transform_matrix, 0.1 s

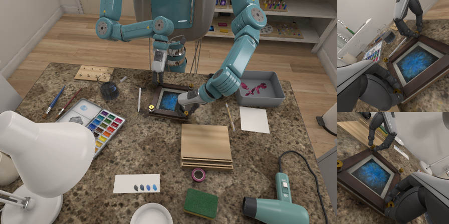R 434 -17 47, 0 0 -100, 99 -16 0, 7, tips 11 35 123, 24 55 125, 3 59 125. L 598 110 48, -1 0 -100, 0 100 0, 8, tips 18 -35 124, 24 -59 126, 5 -57 125. Base. Camera 1071 98 672, -60 -8 -80, -12 99 0
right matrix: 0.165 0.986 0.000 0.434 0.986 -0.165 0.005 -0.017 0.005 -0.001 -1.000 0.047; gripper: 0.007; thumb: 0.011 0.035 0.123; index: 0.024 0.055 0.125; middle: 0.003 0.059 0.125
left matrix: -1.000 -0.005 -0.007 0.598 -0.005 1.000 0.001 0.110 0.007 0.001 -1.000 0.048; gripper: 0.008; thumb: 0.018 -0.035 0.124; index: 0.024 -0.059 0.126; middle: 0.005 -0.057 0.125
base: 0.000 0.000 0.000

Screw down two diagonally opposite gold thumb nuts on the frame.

right matrix: 0.169 0.986 -0.001 0.434 0.986 -0.169 0.004 -0.017 0.004 -0.002 -1.000 0.047; gripper: 0.009; thumb: 0.011 0.034 0.123; index: 0.024 0.057 0.125
left matrix: -1.000 -0.002 -0.006 0.598 -0.002 1.000 0.002 0.110 0.006 0.002 -1.000 0.049; gripper: 0.010; thumb: 0.018 -0.035 0.123; index: 0.024 -0.061 0.126; middle: 0.005 -0.059 0.125
